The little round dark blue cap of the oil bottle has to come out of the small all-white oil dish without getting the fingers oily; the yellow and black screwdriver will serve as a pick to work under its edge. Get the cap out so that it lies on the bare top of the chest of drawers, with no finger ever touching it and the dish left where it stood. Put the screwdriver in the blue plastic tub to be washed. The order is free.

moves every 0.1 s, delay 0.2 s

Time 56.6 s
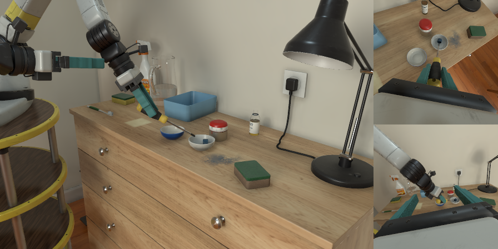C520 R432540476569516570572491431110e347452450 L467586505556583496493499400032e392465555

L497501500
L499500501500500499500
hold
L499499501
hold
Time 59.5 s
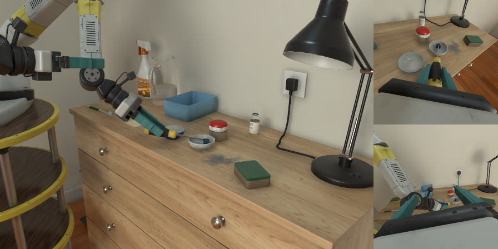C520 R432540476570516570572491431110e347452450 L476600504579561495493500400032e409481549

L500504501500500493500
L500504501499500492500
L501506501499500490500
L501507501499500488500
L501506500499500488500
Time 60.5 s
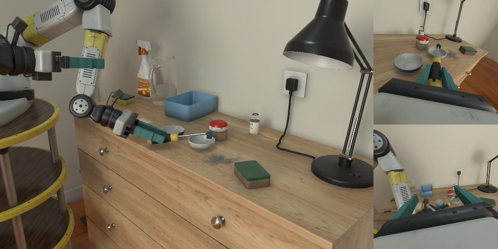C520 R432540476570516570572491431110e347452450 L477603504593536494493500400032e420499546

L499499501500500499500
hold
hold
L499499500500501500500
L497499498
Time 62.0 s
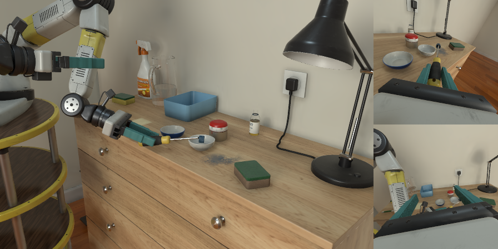C520 R432540476570516570572491431110e347452450 L470603494592536483481500402032e420499543

L494502493500503502500
L496504497500501504500
L498504500501501505500
L498504501501500505500
L499503501501500505500
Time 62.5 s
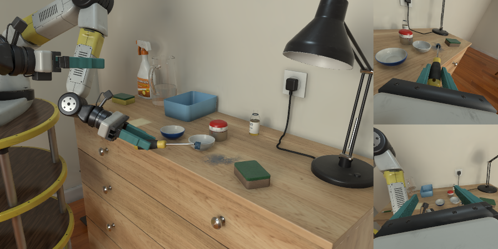C520 R432540476570516570572491431110e347452450 L468605491589541479477500403032e419498543

L499502501501500506500
L499501501501500506500
L499500501501500505500
L499499500501500504500
L499498500501500503500
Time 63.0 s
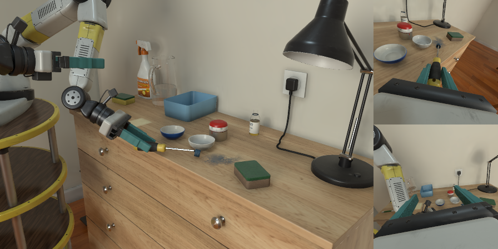C520 R432540476570516570572491431110e347452450 L468606491584551480477500403032e417494546

L499499501501500502500
L499499501
L496498502500500501500
L491497503
L489495504500500501500
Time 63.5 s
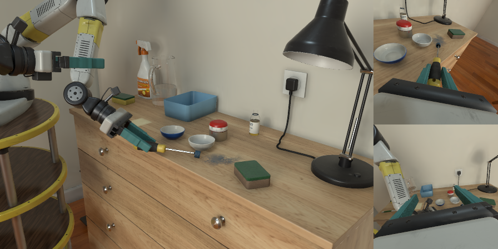C520 R432540476570516570572491431110e347452450 L467606491581555481477500403032e416491546

L489493503
L489487503
L490482503500500499500
L493484502
L496489501500500499500e494492498
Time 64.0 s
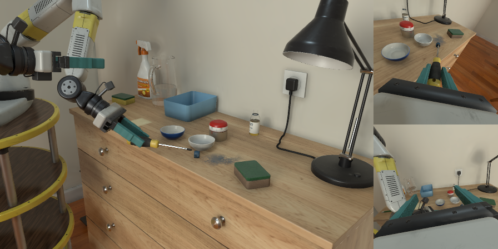C520 R432540476570516570572491431110e347452450 L462601493581555481477500403032e412486548

L497495501e497496498
Le500500499
hold
hold
L500490503500499501500
L502480507500498504500
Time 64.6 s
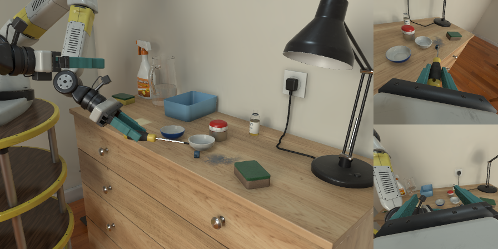C520 R432540476570516570572491431110e347452450 L461598493581555481477500403032e410483547

L503468512501497507500
L505458516502496510500
L507456521502494511500
L509460527502493510500
L510473534501493506500
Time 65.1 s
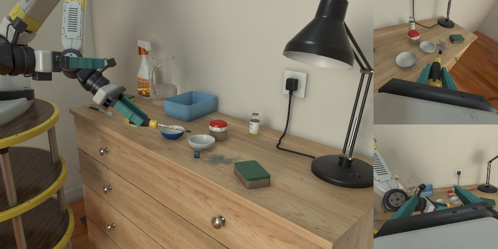C520 R432540476569516570572491431110e347452450 L463583499575565487483500401032e391464556

L511487540500493503500
L511496543500492502500
L510499543500492501500
L511500544500492501500
L511500544500492501500
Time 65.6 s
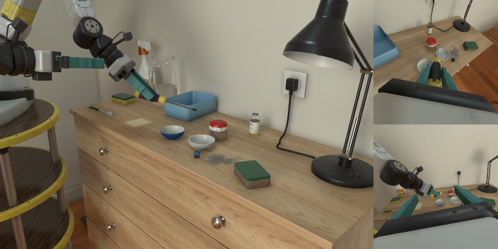C520 R432540476569516570572491431110e347452450 L469573519569572498497500400032e381458564

L511499543500492501500
L511499543500493501500
L512500543500493501500
L512500543500492501500
L512500543500492501500
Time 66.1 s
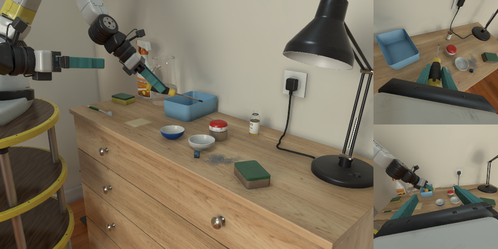C520 R432540476570516570572491431110e347452450 L476573543567574507511500401032e380458570

L512499544500493501500
L512500543500493501500
L513499542500492501500
L513499541500493501500
L511499538500494500500
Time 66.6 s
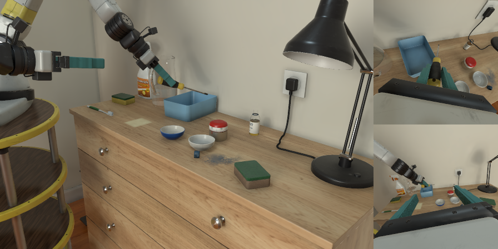C520 R432540476570516570572491431110e347452450 L484574569563576517527500404032e381459575

L508499528500495500500
L505499517
L502499508501498500500
hold
hold
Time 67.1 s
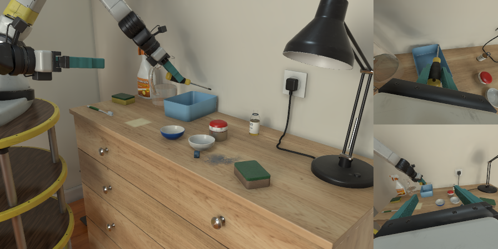C520 R432540476570516570572491431110e347452450 L488574583560577522534500406032e384461578

L500506502499501500508
L502515504499502500500
L504522506500502500500
L505525506500502500500
L504524505
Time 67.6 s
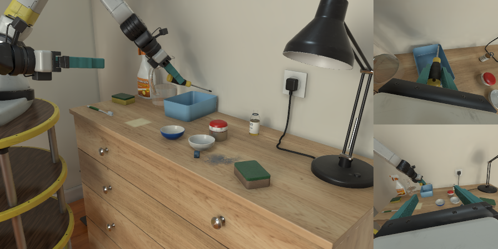C520 R432540476570516570572491431110e347452450 L489579584560577521533500406032e388464579

L501521503501501498500
L499518501501501497500
L499517501501500496500
L498518500501500496500
L498518500501500496500
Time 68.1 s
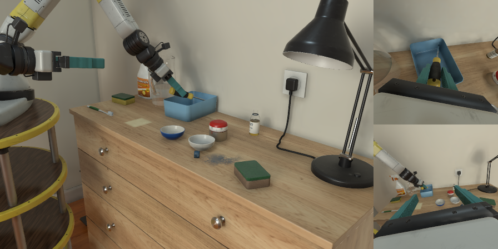C520 R432540476570516570572491431110e347452450 L491592586563575521531500405033e395472586

L498514500501500496500
L498509500501500497500
L499503500
L499501500
hold
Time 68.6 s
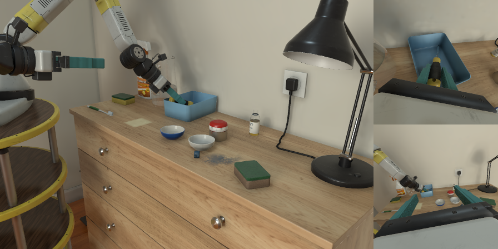C520 R432540476570516570572491431110e347452450 L490599586567571522531500405033e399478591

L499499500
L499499500500500500510
L499499500500500500508
hold
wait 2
L499499500
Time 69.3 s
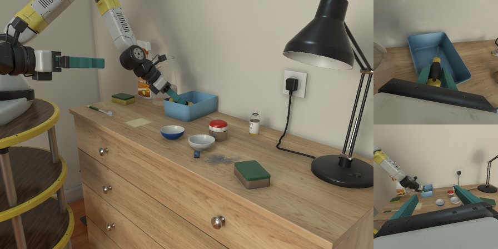C520 R432540476570516570572491431110e347452450 L490599586567571522531500405041e400478591

hold
hold
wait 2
L499498500
L499492500
L499483500
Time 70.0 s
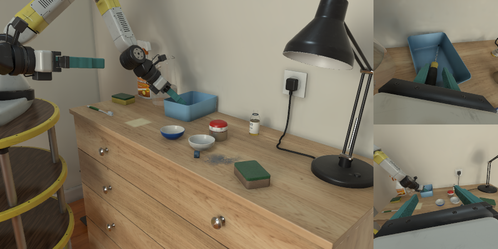C520 R432540476570516570572491431110e347452450 L490599586567571522531500405041e399478591

L497473500
L493465499500501500500
L484464496500502500500
L474467493500503500500
L473472492500503500500
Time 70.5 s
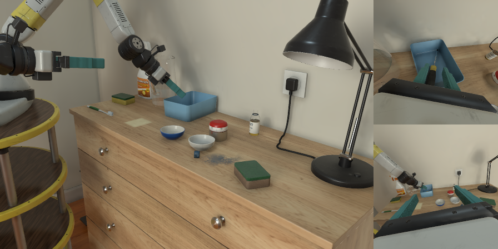C520 R432540476570516570572491431110e347452450 L487584585567571521530500405041e389467587

L476477493500502500500
L483484496
L489491498500501500500
L495496499
hold
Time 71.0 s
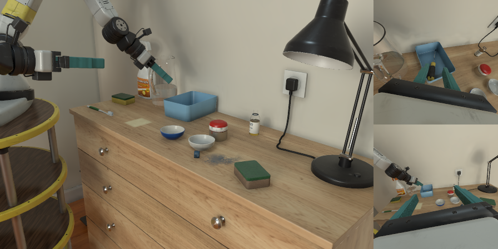C520 R432540476570516570572491431110e347452450 L476573581568570519526500404041e375458583

hold
hold
hold
hold
hold
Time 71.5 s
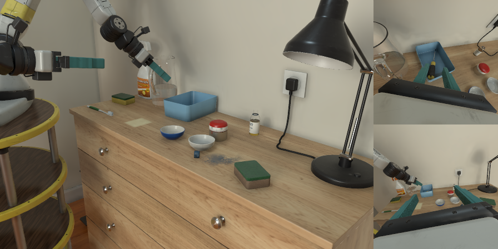C520 R432540476570516570572491431110e347452450 L476573581568570519526500403041e374457583

hold
hold
hold
hold
hold
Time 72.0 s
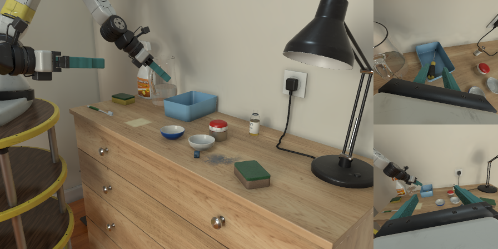C520 R432540476570516570572491431110e347452450 L476573581568570519526500403041e375457583

done
